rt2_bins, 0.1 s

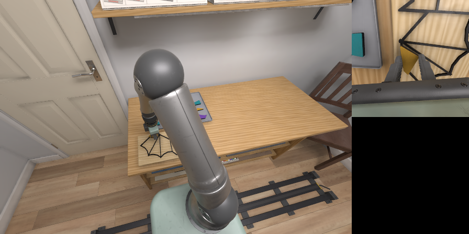R 446 156 53, 0 0 -100, -99 -11 0, 32. Base. Head -14 50. Camera 7 132 725, 62 -15 -77, -23 -97 0

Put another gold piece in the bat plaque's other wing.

0 128 129 128 128 128 127 255 128 128 128 128 128
